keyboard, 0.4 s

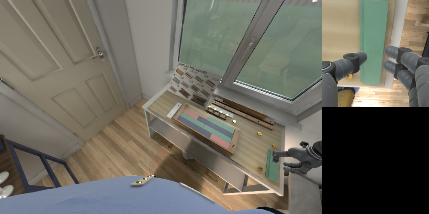R 708 702 156, 1 100 0, 80 -1 -61, 30, tips 0 -26 177, 15 25 178, -15 26 178. Base. Camera 1517, 0 76 65, 100 1 0

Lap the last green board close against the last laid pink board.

> a1 f22 s1
